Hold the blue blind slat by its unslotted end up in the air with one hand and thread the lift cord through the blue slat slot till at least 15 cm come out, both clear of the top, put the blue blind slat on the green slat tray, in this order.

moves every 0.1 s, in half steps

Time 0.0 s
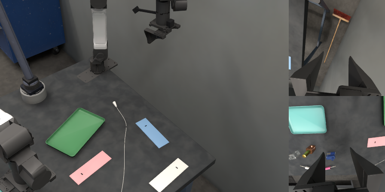C544 R417725382498600502567500574075 L517714559500600501567500575075

hold
R506500503500496500500 L499502493
R514502509500490497493 L501504480
R531502515500482492500 L499506455499502499500
R551502523502470487495 L499510425497504497500
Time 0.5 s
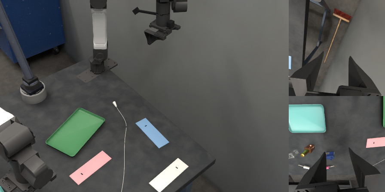C544 R419725383499600502565499576068 L518715557500600501566500575075

R564502531502462485500 L498514398496506496500
R571502535501458483495 L499516381496508496500
R569502537499458482500 L498514371495508494500
R569504537499456482495 L495512368494508497497
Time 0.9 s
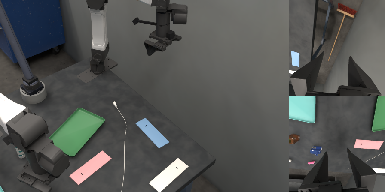C544 R430725389509600503544493590058 L518717537503600498570499571075

R571504538501456483500 L494516370496506498500
R573506541501456483496 L495518368496506498500
R572504542501456483500 L498518365494506497500
R570502544501456483495 L500518367495508494500
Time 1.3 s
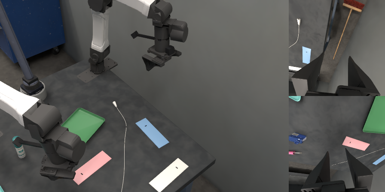C544 R441725394517598506522490597049 L517719518504600496573500569072

R569502540502456482500 L502522370495508494500
R569504540502456482495 L504528369495508494500
R565504538501456483500 L504534369493506495500
R564506539501456483495 L502538370494506497500
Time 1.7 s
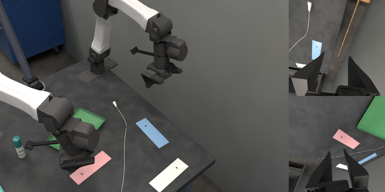C544 R453726402525596513492489599039 L518724493507599491576500565072

R562506538501456483500 L501548371496508496500
R558506539502456482500 L501558374496508496500
R562510541502456482500 L500564383495508494500
R572514542502456482500 L503564394496506496500
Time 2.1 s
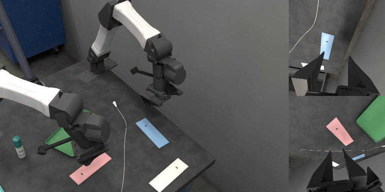C544 R462726407530593520469490595034 L518731475508599489579500562072

R580520543501456483500 L503556415496506496500
R580526543501456483500 L504542436
R573528544501456483500 L503528462
R566530542501458483500 L504514478
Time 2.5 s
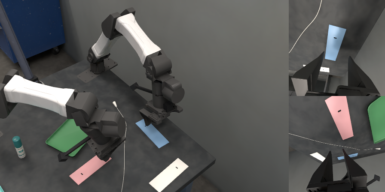C544 R477730415534589529442495582034 L518740461510599487581500559072

R555526536501462486500 L503508489499500499500
R541520530500470489500
R526514522502480493500
hold
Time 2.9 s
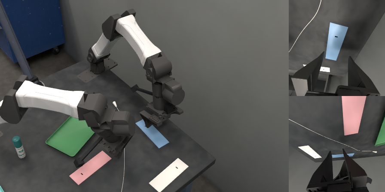C544 R485733420535587535428500570034 L519741460510598486581500559072

L500504497
hold
hold
L499510496501502499500
L496516493504502499500
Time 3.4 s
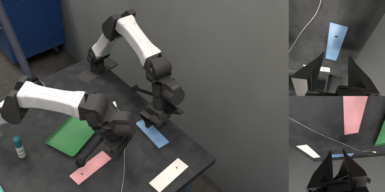C544 R485733420535586536427501569034 L519741459510598486581500559072

L492528491507504499500
L488538490510506499500
L489542488
L493540490
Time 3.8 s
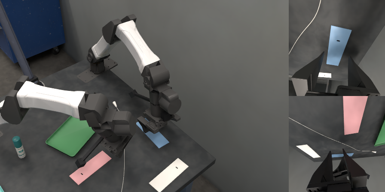C544 R485733420535586536427501569034 L517747458510599490582497557072

L496536493
L497532497503500500500
L497526500
L497520500
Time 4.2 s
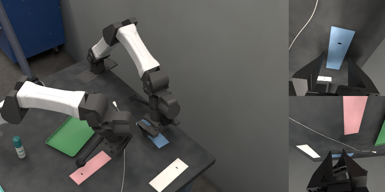C544 R485733420535586536427501569034 L517751457510599491582497557072

hold
L497508500500500500460
L497508500500500500460
L497508500501500501460
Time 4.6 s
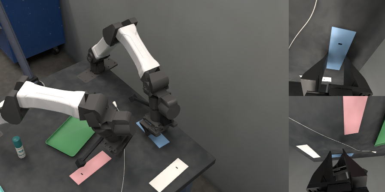C544 R485733420535586536427501569034 L517751457511599491582496557049

L497510500501500501460
L494508497501500501490
L497508500501500501490
L497508500501500501490
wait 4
L497496500501498501500
L497482500501492501500
L496470498500482500500
L497464497499472499500
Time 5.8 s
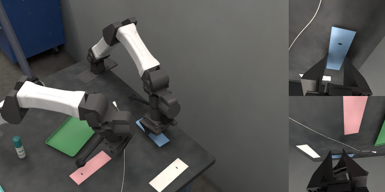C544 R485733420535586536427501569034 L517749458511599492580496560049

L499468496499462499500
L502472496497456497500
L504478496497454497500
L506486497497452497500
